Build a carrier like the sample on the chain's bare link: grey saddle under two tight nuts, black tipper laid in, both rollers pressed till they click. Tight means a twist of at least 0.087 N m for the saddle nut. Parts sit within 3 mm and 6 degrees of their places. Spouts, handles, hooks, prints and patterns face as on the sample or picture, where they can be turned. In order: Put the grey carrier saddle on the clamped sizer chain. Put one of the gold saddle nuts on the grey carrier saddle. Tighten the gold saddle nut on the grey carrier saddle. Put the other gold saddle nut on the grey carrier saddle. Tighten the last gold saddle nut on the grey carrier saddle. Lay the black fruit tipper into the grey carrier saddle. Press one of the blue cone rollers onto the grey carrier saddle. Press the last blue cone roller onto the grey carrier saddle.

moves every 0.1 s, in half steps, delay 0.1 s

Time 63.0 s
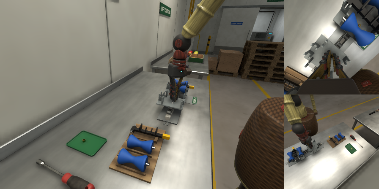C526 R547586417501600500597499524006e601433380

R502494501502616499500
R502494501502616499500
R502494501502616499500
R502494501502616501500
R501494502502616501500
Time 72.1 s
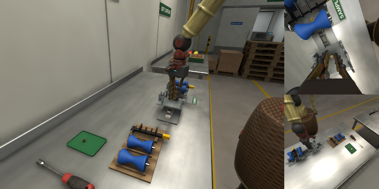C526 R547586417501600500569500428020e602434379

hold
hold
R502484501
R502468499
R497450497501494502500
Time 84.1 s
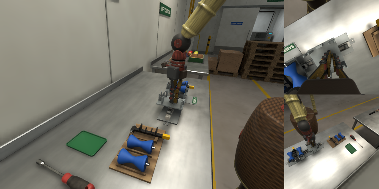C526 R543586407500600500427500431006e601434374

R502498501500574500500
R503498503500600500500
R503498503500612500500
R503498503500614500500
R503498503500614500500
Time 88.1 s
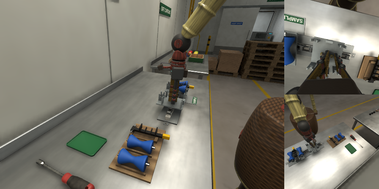C526 R544586408500600500494500400018e601434374

R502496499501388502500
R504496499501386502500
R504498501500386500500
R504498501500386500500
R502498501500386500500
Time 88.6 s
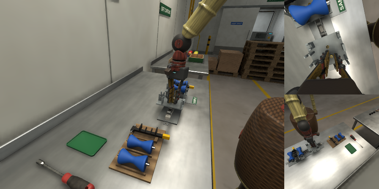C526 R544586408500600500582500442018e601434374

R502496501500386500500
R502496501500386500500
R502496501500386500500
R502496501500386500500
R502496501500384500500
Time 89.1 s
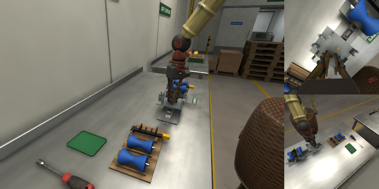C526 R544586408500600500591500541018e601434375

R502498501500386500500
R502498499500386500500
R500496500500386500500
R500496500500386500500
R502496499501386502500
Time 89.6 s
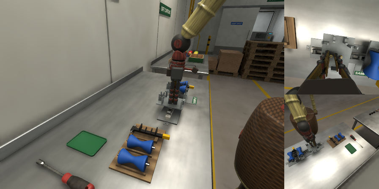C526 R544586408501600500520500598018e601434375

R502498499501386502500
R502496499500386500500
R502496499500386500500
R502496499500386500500
R502498499500386500500
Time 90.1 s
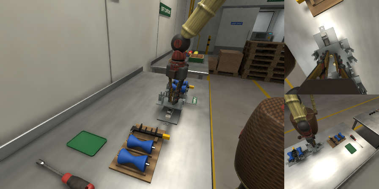C526 R543586408500600500419500559018e601434375

R501498498500394500500
R501496498500412500500
R504496499500448500500
R504496501501480502500
hold
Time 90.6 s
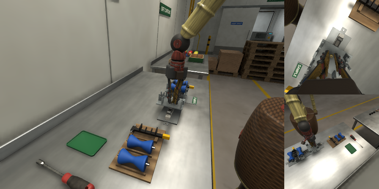C526 R543586408501600500402501481018e601434374

R502496499500500500482
hold
hold
hold
hold
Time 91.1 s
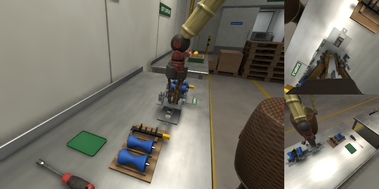C526 R543586408501600500402501479018e601434374

hold
hold
hold
hold
hold
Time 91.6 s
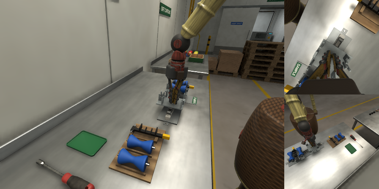C526 R543586408501600500402501479007e601434374

hold
hold
R502496501500536500500
R503496503500574500500
R503496503500598500500
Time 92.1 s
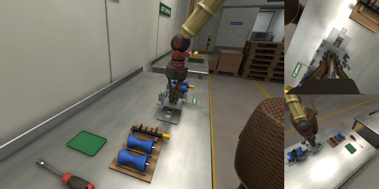C526 R543586408501600500401501488006e601434375

R503496503500608500500
R503496503500614500500
R505496503502614499500
R505496503502614499500
R505496503500616500500
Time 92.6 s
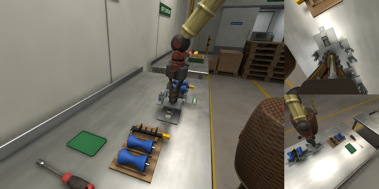C526 R543586408500600500434500575006e601434375

R505496503500616500500
R504496501502614499500
R504496501502614499500
R504496501500616500500
R504496501500616500500
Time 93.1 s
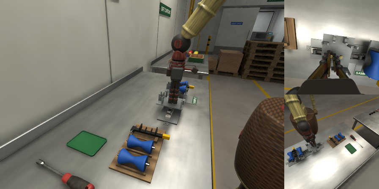C526 R544586408500600500532500595006e601434375

R504496501500614500500
R504496501500614500500
R504496501500614500500
R504496501500614500500
R502496501500614500500
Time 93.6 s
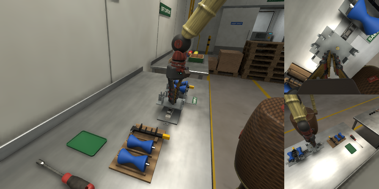C526 R544586408500600500598500520006e601434375

R502496501500614500500
R502496501500614500500
R502496501500616500500
R502496501500616500500
R502496501500614500500
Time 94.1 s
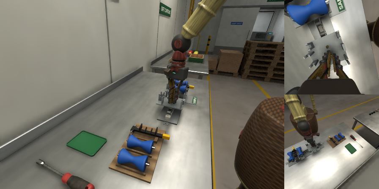C526 R544586407500600500567500426006e601434375

R502496501500612500500
R502496501502604499500
R502496501502588499512
R502496501500554500500
hold
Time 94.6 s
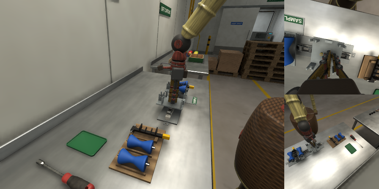C526 R543586407500600500478500402006e601434374

hold
hold
hold
R504496499500494500500
R504496499500464500500
